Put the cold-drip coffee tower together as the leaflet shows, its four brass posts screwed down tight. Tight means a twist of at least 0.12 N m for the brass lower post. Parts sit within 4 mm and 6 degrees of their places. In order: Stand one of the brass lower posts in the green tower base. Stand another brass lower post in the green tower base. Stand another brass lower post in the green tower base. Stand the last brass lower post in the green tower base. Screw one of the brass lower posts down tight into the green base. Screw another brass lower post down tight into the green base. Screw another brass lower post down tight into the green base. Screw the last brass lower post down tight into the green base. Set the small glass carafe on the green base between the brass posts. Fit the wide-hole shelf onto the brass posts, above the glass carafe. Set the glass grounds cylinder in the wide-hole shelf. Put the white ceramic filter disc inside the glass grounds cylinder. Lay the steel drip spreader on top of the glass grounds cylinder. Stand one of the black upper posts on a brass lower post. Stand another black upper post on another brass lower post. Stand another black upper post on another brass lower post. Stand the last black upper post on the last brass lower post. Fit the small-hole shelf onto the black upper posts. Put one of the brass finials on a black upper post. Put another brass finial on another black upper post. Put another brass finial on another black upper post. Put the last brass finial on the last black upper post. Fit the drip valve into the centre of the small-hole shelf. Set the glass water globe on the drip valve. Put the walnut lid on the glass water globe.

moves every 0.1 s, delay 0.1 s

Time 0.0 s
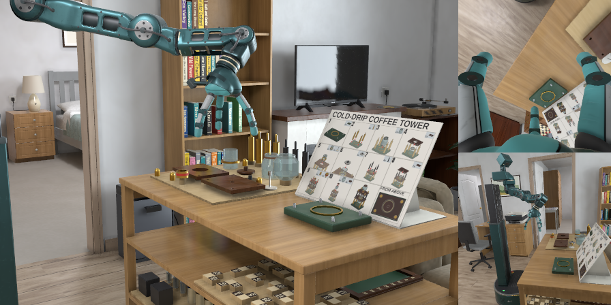C511 R495554622500600500576500565148t500416653i573542653m427542653e444489645

hold
R502499503500498500500t500506500i495497500m505497500
R504498508500496499500t500512500i490494500m510494500
R509495518500491498500i490494500m510494500
R515493530500484498500t500509500i491495500m509495500
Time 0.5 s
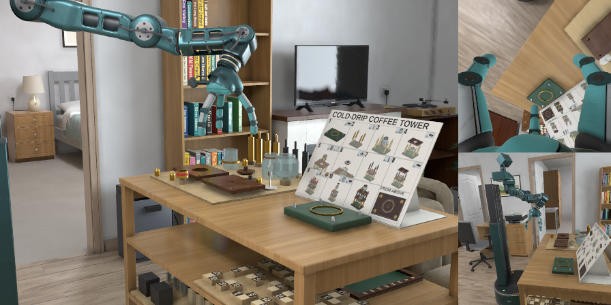C511 R496554624501600500573499568135t500424653i566538653m434538653e444490646

R520489540500479497500t500506500i491495500m509495500
R522488548500476496500t500505500i491495500m509495500
R521488552500474495500t500505500i491495500m509495500
R520487553500474495500t500507500i491495500m509495500
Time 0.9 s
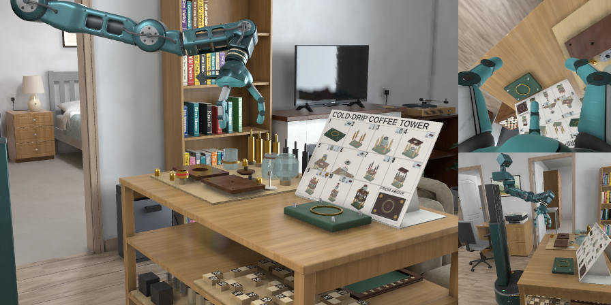C511 R505549641505600501549497587113t500433653i555532653m445532653e444492656

R518487555500474495500t500508500i491495500m510495500
R517485559500473495500t500508500i490494500m510494500
R513486561499472495500t500508500i490494500m510494500
R511487560499473495500t500508500i490494500m510494500
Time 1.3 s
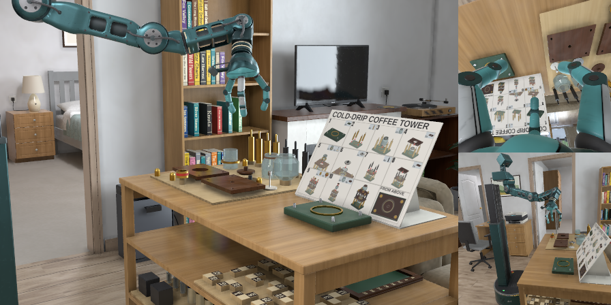C511 R513543668511599504507495600088t500443653i543525653m457525653e443494673

R508488559500474495500t500508500i490494500m510494500
R506487559501474495500t500508500i489494500m511494500
R503487560500474495500t500511500i489494500m511494500
R501487561500475495500t500512500i489494500m511494500
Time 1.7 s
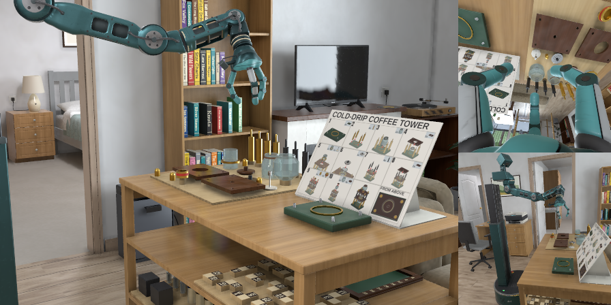C511 R515538693516598509469497595062t500453653i531518653m469518653e440495685

R498487562500475494500t500512500i495497500m505497500
R496488562500474494500t500513500i495497500m505497500
R493488562500474495500t500513499
R491487562500475495500t500508497i487492495m513493495
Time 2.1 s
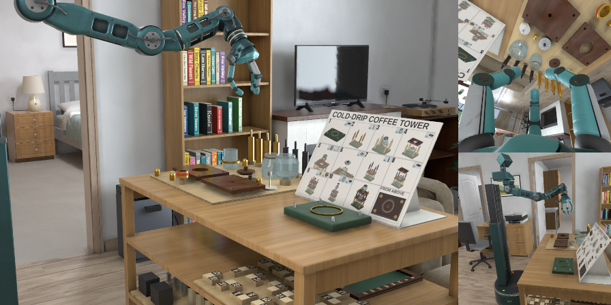C511 R514532719519597514437501578041t500469653i524514653m476514653e435494696

R488487562501475494500t500502500i499499500m501499500
R485487562501475493500t500501500m499501500
R482487562501475493500i505503502
R480487562500474494500
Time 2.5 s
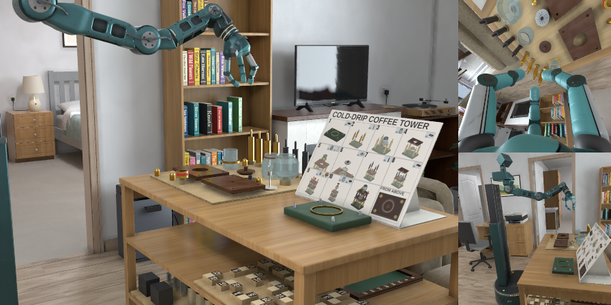C511 R508527745521595522414507550035t500473652i522513653m478513652e429494706

R476487563500474494500
R473487565501473493500
R470486565501473493500
R468486562501474493500
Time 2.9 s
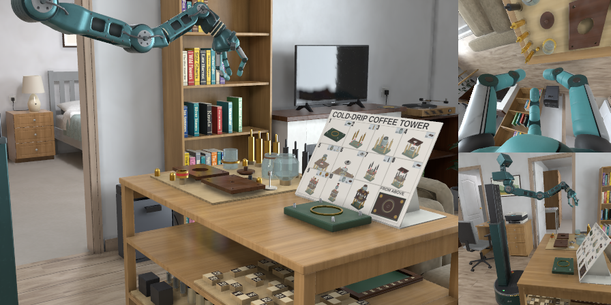C511 R499522768520594528403515519036t500473652i523513653m477513652e425493713

R465487559502475493500
R463488557502475493500
R464489553502477493500
R465492547502480494500
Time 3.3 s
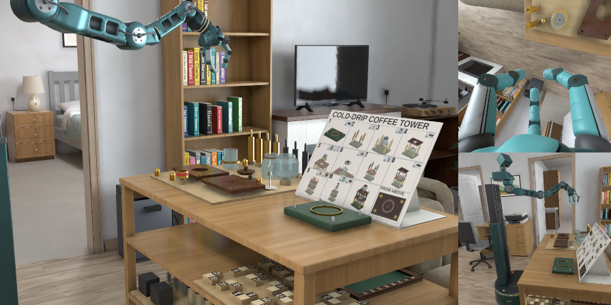C511 R485517793518592536405525483036t500473652i523513653m477513652e417491722

R473498534502485495500
R483502521501490497500
R492503510501495499500
hold
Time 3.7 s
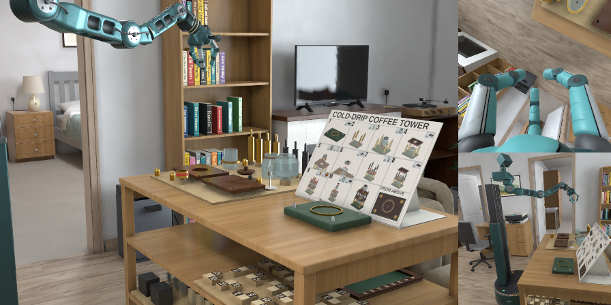C511 R475516806516590540411531466036t500473652i523513653m477513652e412489726

hold
R500500499500500500500
hold
B498500496
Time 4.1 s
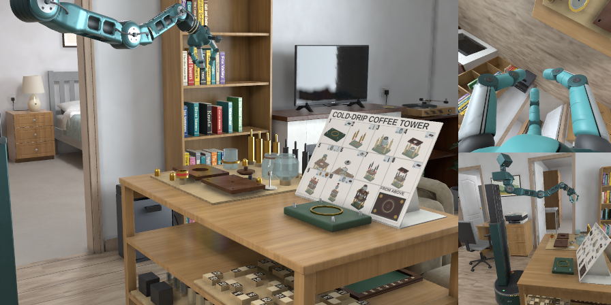C511 R474516806515590541411531465036t500473652i523513653m477513652e412490726

B494500484
B487500467
R501498497 B481501451
R501497495 B476501439
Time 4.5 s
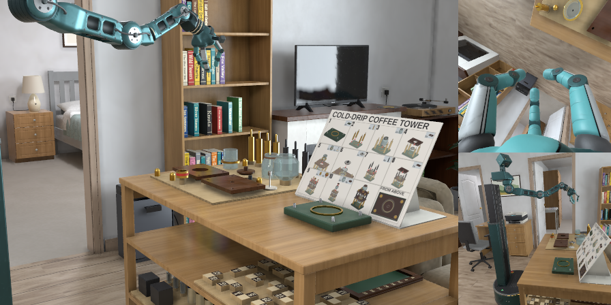C511 R481517797518590540409531471036t500473652i523513653m477513652e413490722

B473502431
B471502427
R500500500 B471502427
B472502432
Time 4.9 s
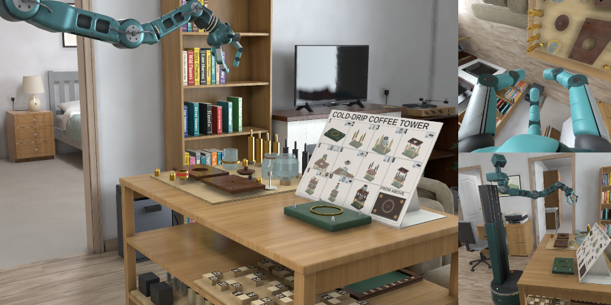C511 R501516754526590535405531492036t500473652i523513653m477513652e418490696

B475501438
B479501450
R500501501 B485501464
R500501503 B492500479
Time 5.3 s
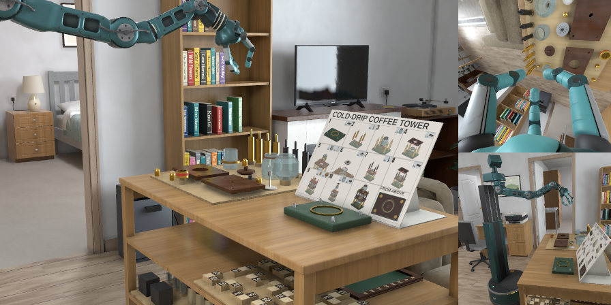C511 R508516727531590531405531505036t500473652i523513653m477513652e418490682

B501500494
R501502505 B513500501
B528500501
B542500500
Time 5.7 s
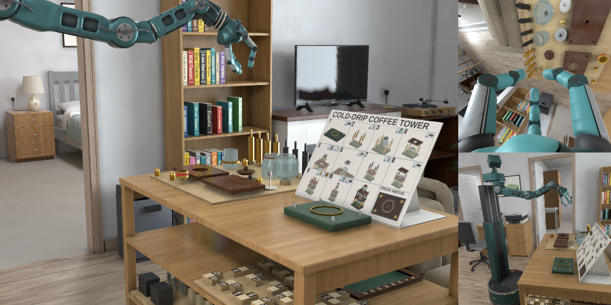C511 R512515725532590530405532507036t500473652i523513653m477513652e422490680

R506504500 B553500500
B560500500
B563500500
B563500500
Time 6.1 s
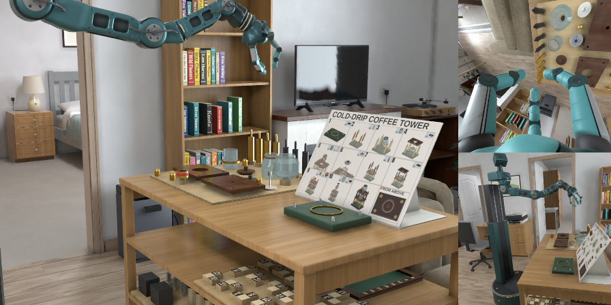C511 R536516731532590530405531507036t500473652i523513653m477513652e445490686

B559500500
B552500500
B541500501
B527500500
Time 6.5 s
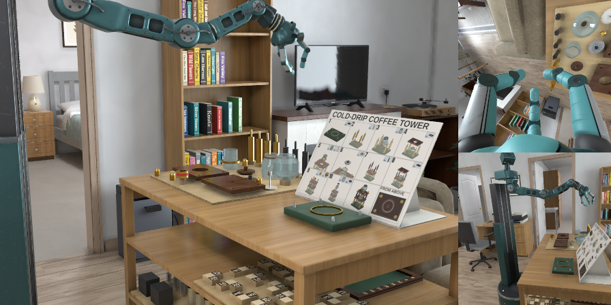C511 R556517736531590530405531507036t500473652i523513653m477513652e462490690

B512500501
B503500508
B501500524
R496497501 B503500543
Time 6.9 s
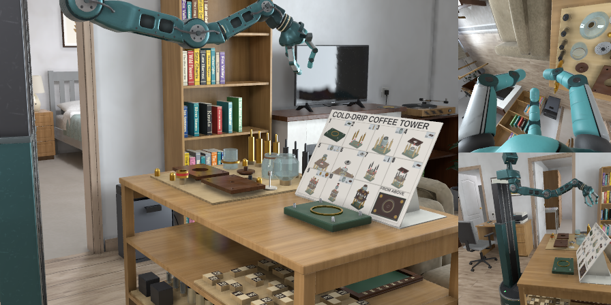C511 R559516740531590531405531506036t500473652i523513653m477513652e469490693

B504500559
R503504505 B505501567
B506501568
B505500562
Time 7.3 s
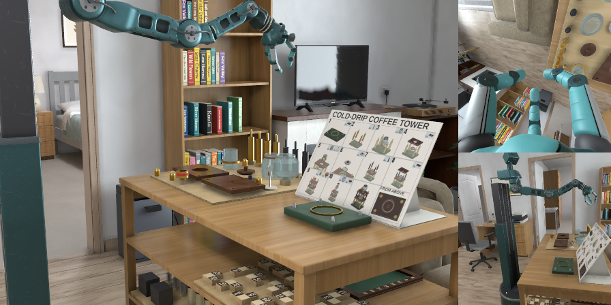C511 R543517771525590536405531490036t500473652i523513653m477513652e462490707

B504500551
B502500535
R501499497 B501500517
hold
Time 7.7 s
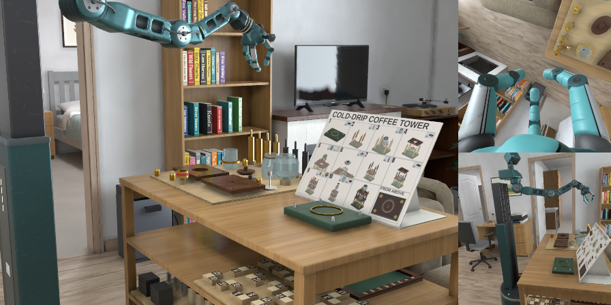C511 R526516792521590538408531477036t500473652i523513653m477513652e454489721

R503501497
hold
hold
hold
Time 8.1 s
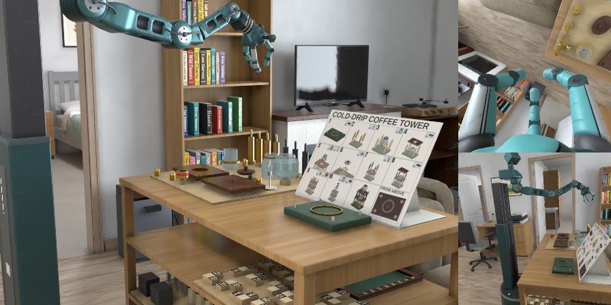C511 R527516791521590539408531477036t500473652i523513653m477513652e454490720

hold
hold
hold
R500501500
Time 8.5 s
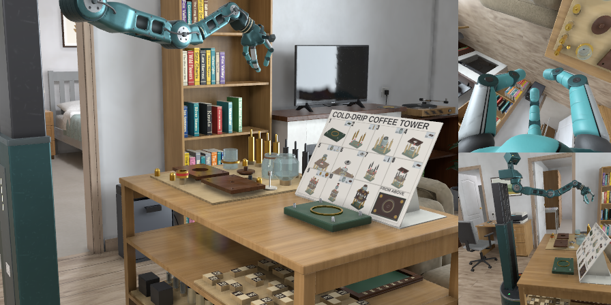C511 R527516791521590539408531477036t500473652i523513653m477513652e454490720

R500504500e500504500
R500510500e500510500
R500515500e500516500
R500520500e500520500
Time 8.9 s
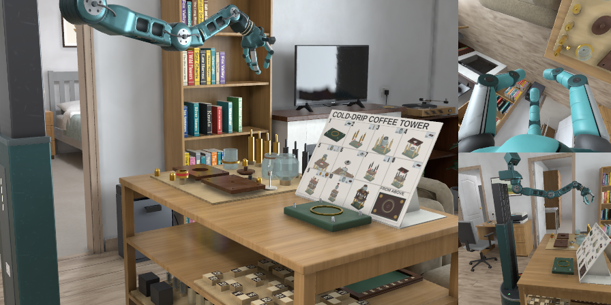C511 R527520791521590539408531477036t500473652i523513653m477513652e454494720

R500524500e500523500
R500527500e499525499
R500525500e500523500
R500522500e500522500
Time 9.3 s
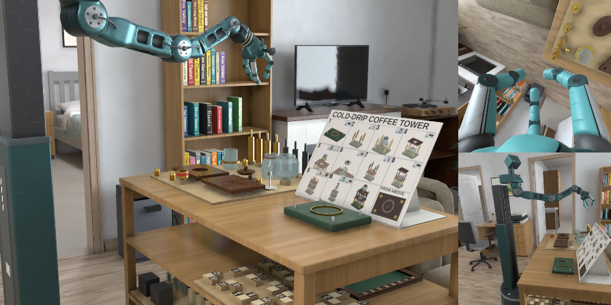C511 R527531791521590539408531477036t500473652i523513653m477513652e454503720

R500522500e500522500
R500521500e500522500
R500521500e500522500
R500522500e500522500
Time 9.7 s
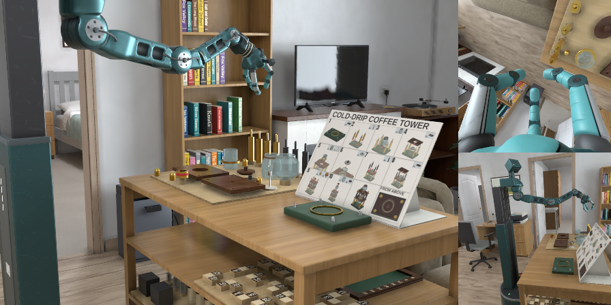C511 R527540791521590539408531477036t500473652i523513653m477513652e454513720

R500521500e500522500
R500523500e500523500
R500523500e500524500
R500525500e500524500
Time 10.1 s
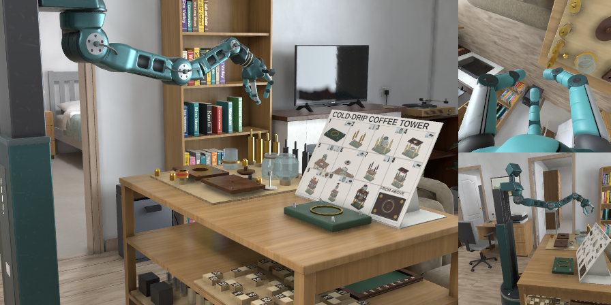C511 R527549791521590539408531477036t500473652i523513653m477513652e454522720

R500523500e500523500
R500523500e500523500
R500522500e500523500
R500523500e500524500
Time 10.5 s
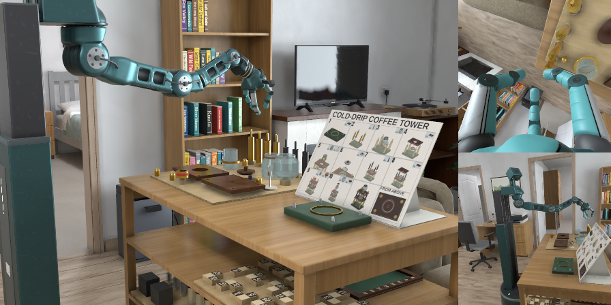C511 R527558792521590539408531477036t500473652i523513653m477513652e454529720

R500523500e500524500
R500522500e500523500
R500518500e500521500
R500513499e500516500
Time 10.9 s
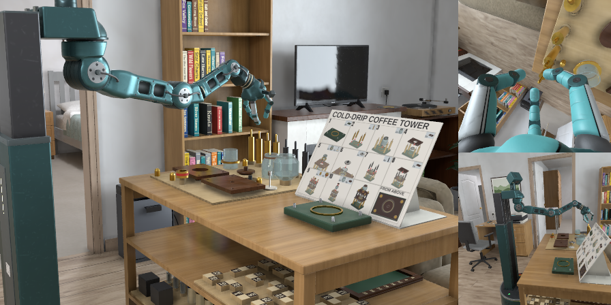C511 R527568792521590539408531477036t500473652i523513653m477513652e454541720

R500507499e500509500
hold
hold
hold
hold
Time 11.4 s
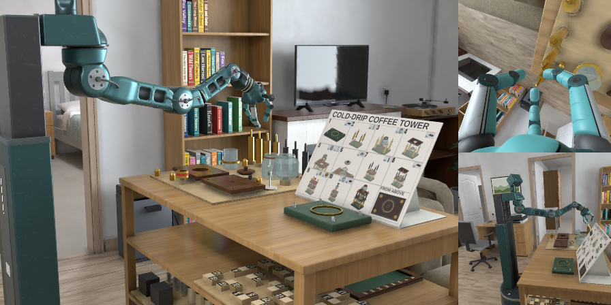C511 R527570791521590539408531477036t500473652i523513653m477513652e454543720

hold
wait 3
R500510500
R500521499
R500531499
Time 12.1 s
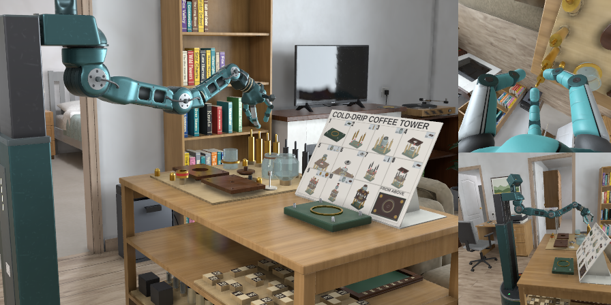C511 R527571791521590539408531477036t500473652i523513653m477513652e454544720

R501533500
R500533500
R500529500t500502501i497498500m502499500
R500519500t500507501i492496500m507496500
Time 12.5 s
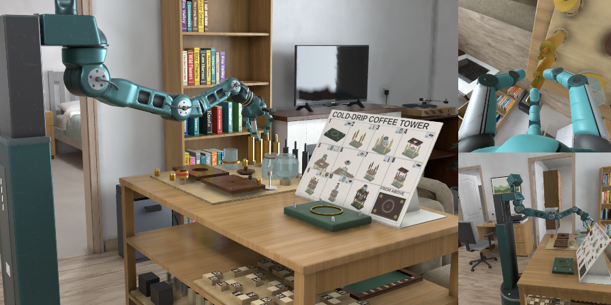C511 R527584791521590539408531477036t500473652i523513653m477513652e453550719

R500510500t500511500i489494500m510494500
Rt500507500i498499500m505497500
Rt500507497i491495496m508495496
Rt500514492i481489488m518489488
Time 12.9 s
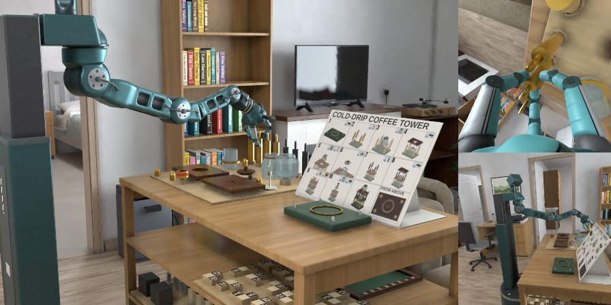C511 R527589791521590539408531477023t500480653i517510653m483510653e452552718

Rt500520489i474485482m525486483
Rt500515492i480488487m520489488
Ri480489488
hold
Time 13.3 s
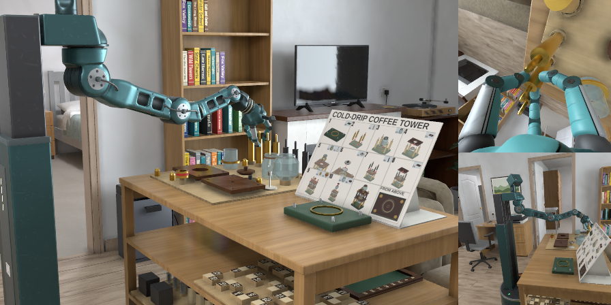C511 R527589791521590538408531477020t500482652i515509652m484509652e452551718

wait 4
R500498501
hold
hold
hold
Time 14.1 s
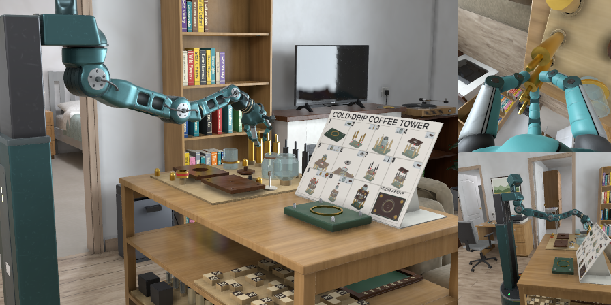C511 R527589791521590538408531477020t500482652i515509652m484509652e452551719

R500493500
R500484500
R500469500t500516492i479488487m521488487
R501457499t500518491i476487485m524487485
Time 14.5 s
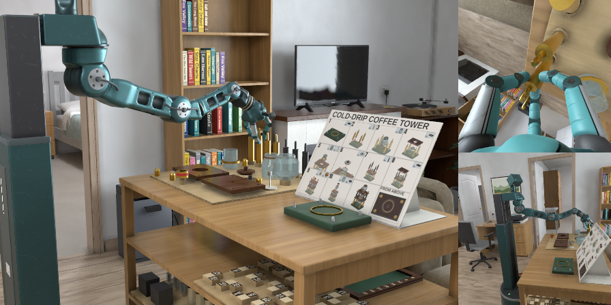C511 R527583791521590539408531477020t500482652i515509652m484509652e453549719

R505447495500502500500t500520489i474486482m526485482
R509442489t500517491i477487485m524487485
R516441482500504500500t500520489i474486482m526485482
R522444475500505501500i473485481m527485481
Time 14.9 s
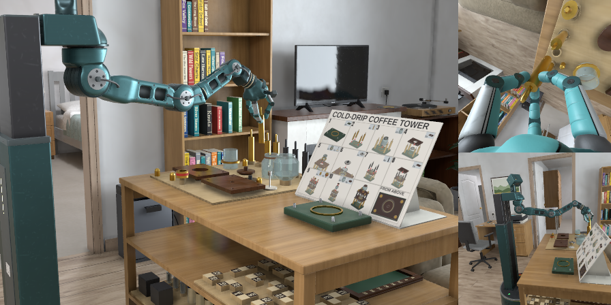C511 R530560788522590538407531480019t500482651i515508652m484509652e457537719

R529451466499507501500i473485481m527485481
R533460457499509500500i473485481m527485481
R536469450499510500500i473485481m527485481
R538474446499511500500
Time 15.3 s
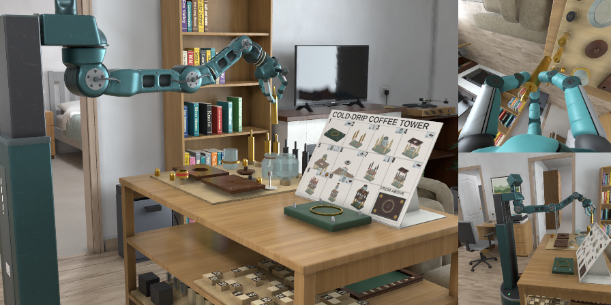C511 R543543771526590534405530491019t500482651i515508652m484509651e464523713

R538475443499511501500
R535476441500511500500
R532475440500511499500
R530477439500511499500
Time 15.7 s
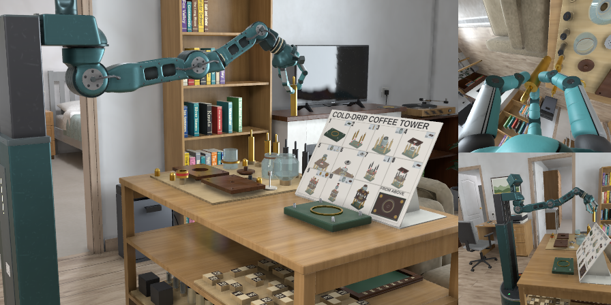C511 R558533746530591529405530506019t500482651i514508652m484509651e471512702

R527476438501511498500
R524476437501512497500
R522477436500512496500
R520478436499511497500i473486481m527485481
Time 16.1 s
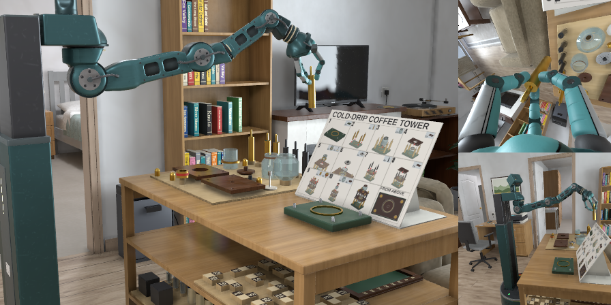C511 R568525724537589526408532520019t500482651i514508652m484509651e474508693

R517483438500510498500
R514488441500510499500
R511500441500510500500i473486481m527485481
R510511439500510502500i473486481m527485481
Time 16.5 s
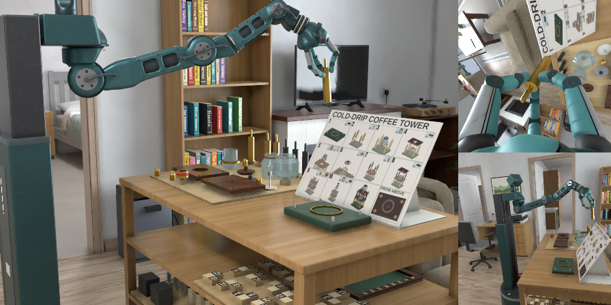C511 R575519695543588519413534535019t500482651i515508652m484509651e478503678

R508524438499510504500i473486481m527485481
R506529438499511505500i473486481m527485481
R503534438499511505500i473486481m527485481
R501534438499511505500i473486481m527485481
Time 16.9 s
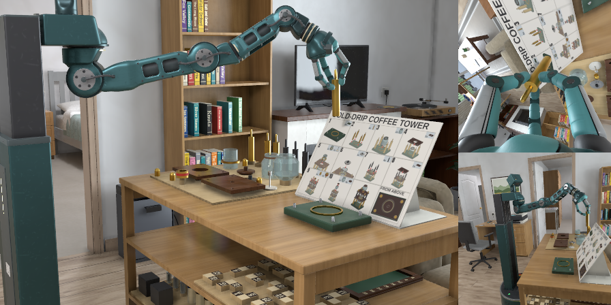C511 R578530669539591512417529548019t500482651i515508652m484509651e480510666

R499535438499510504500i473486481m527485481
R497534438499510502500i473486481m527485481
R494535437500510501500i473486481m527485481
R492535438500510500500i473486481m527485481
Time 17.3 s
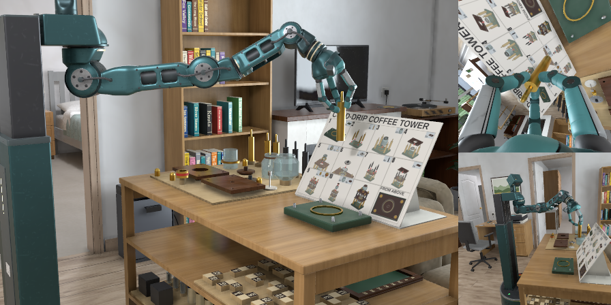C511 R577545643537593506424526559019t500482651i515508652m484509651e481522654

R490535438500511500500i473486481m527485481
R487535439499511501500i473486481m528485481
R485535439499510501500i473486481m528485481
R484535441500510501500i473486481m528485481
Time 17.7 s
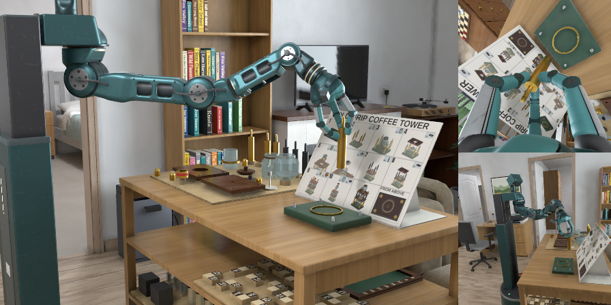C511 R573558620536593501432526569019t500482651i515508652m484509651e479531645

R483534447500509501500i473486481m528485481
R484531455500508500500i473486481m528485481
R488524469499506500500i473487481m528485481
R493515483i473487481m528485481
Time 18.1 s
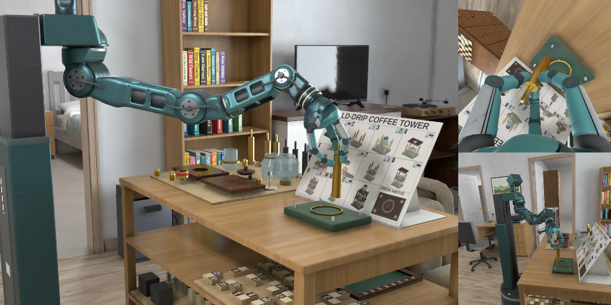C511 R565573598536593497441525577019t500482651i515508652m484509651e475542634

R497507494i473487481m528485481
R499503499500501500500i473487481m528485481
Ri473487481m528485481
Ri473487481m528485481
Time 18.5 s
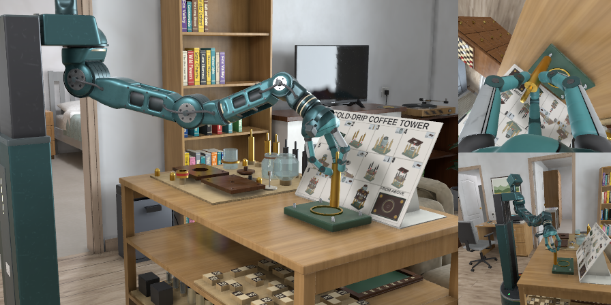C511 R565575596536593496443526578019t500482651i515508652m484509651e474543634

Ri473487481m528485481
Ri473487481m528485481
Ri473487481m528485481
Ri473487481m528485481
Ri473487481
Ri473487481
R499500500i473487481
R498504500501500499500i473487481
R496510500501500498500i473487481
R496513500i473487481
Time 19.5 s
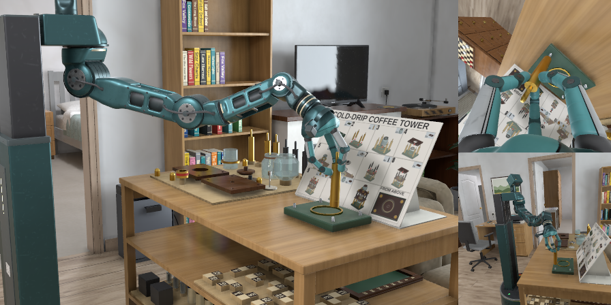C511 R565576596536593496443525578019t500482651i515508652m484509651e474544634

R497513500500500499500i473487481
R499510500i472487481
R500508500i472487481
R500505500i472487481
